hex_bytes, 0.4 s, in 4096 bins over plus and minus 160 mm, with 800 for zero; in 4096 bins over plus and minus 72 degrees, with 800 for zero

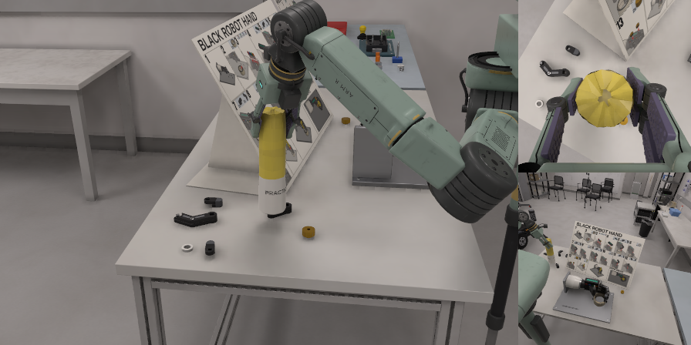R 14 393 1044, -18 87 46, 94 2 34, 51. Base. Camera 609, -1 43 90, 100 2 0

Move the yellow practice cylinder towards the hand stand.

7F7D287FE6F18049C7A80800800800
